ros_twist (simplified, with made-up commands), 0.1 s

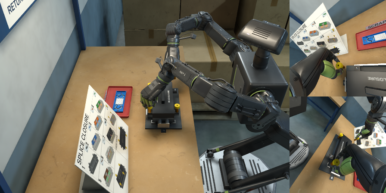R 397 -135 130, 0 -1 -100, 5 100 -1, 11, tips 15 28 124, 15 63 125, 7 45 63, -10 42 57, -22 41 51. L 524 132 131, 0 -1 -100, -89 -45 0, 10, tips 16 -29 124, 16 -64 125, 7 -44 63, -10 -42 57, -22 -41 52. Base. Camera 491 1135 996, 4 -78 -63, -100 -3 -2

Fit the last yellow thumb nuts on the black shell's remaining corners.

right_twist: {linear: {x: -0.016, y: 0.143, z: -0.012}, angular: {x: 0.02, y: -0.01, z: 1.63}}
right_gripper: {position: 0.000}
right_thumb: {thumb_x: 0.000, thumb_y: 0.000, thumb_z: 0.000}
right_index: {index_x: 0.000, index_y: 0.000, index_z: 0.000}
right_middle: {middle_x: 0.000, middle_y: 0.000, middle_z: 0.000}
right_ring: {ring_x: 0.000, ring_y: 0.000, ring_z: 0.000}
right_little: {little_x: 0.000, little_y: 0.000, little_z: 0.000}
left_twist: {linear: {x: 0.002, y: -0.141, z: -0.014}, angular: {x: 0.00, y: 0.01, z: 1.63}}
left_gripper: {position: 0.000}
left_thumb: {thumb_x: 0.000, thumb_y: 0.000, thumb_z: 0.000}
left_index: {index_x: 0.000, index_y: 0.000, index_z: 0.000}
left_middle: {middle_x: 0.000, middle_y: 0.000, middle_z: 0.000}
left_ring: {ring_x: 0.000, ring_y: 0.000, ring_z: 0.000}
left_little: {little_x: 0.000, little_y: 0.000, little_z: 0.000}
cmd_vel: {linear: {x: 0.000, y: 0.000}, angular: {z: 0.00}}
